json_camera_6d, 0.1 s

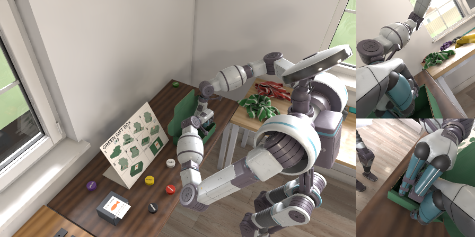R 162 28 1896, 15 55 82, -56 73 -39, 4, tips 22 41 153, 30 65 151, 6 66 153. L 208 20 1828, 29 34 89, -49 85 -17, 0, tips 30 -54 100, 26 -60 154, 8 -54 93. Base. Camera 1361, 1 -72 -69
{"right": {"position": [0.162, 0.028, 1.896], "rotation": [0.817, 0.400, -0.415, -0.558, 0.732, -0.391], "gripper": 0.004, "thumb": [0.022, 0.041, 0.153], "index": [0.030, 0.065, 0.151], "middle": [0.006, 0.066, 0.153]}, "left": {"position": [0.208, 0.020, 1.828], "rotation": [0.822, 0.392, -0.414, -0.493, 0.854, -0.169], "gripper": 0.000, "thumb": [0.030, -0.054, 0.100], "index": [0.026, -0.060, 0.154], "middle": [0.008, -0.054, 0.093]}, "base": [0.000, 0.000, 0.000]}

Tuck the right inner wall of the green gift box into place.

{"right": {"position": [0.161, 0.032, 1.899], "rotation": [0.817, 0.400, -0.415, -0.558, 0.732, -0.391], "gripper": 0.000, "thumb": [0.025, 0.073, 0.140], "index": [0.030, 0.055, 0.147], "middle": [0.007, 0.058, 0.149]}, "left": {"position": [0.206, 0.019, 1.827], "rotation": [0.820, 0.394, -0.415, -0.506, 0.838, -0.203], "gripper": 0.000, "thumb": [0.030, -0.055, 0.099], "index": [0.032, -0.035, 0.142], "middle": [0.008, -0.054, 0.093]}, "base": [0.000, 0.000, 0.000]}
